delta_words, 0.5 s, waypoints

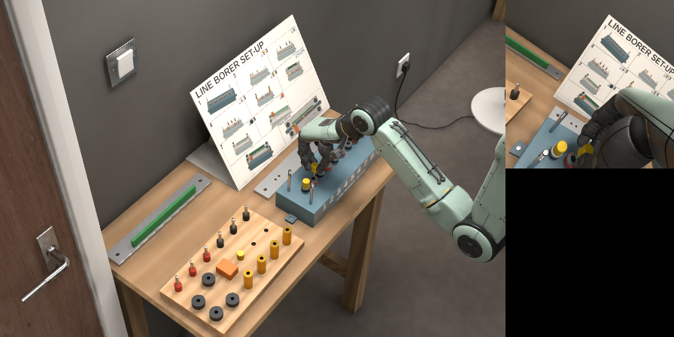R 149 1293 1213, -1 100 -1, -72 0 69, 7, tips 18 41 148, 31 67 151, 8 68 150, -14 52 68. Base. Camera 1426, 0 73 68, 100 0 0

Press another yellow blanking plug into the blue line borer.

R down 10 tipaway 1 tipright 1 close 7t503510497i498492497m500496498r500500500
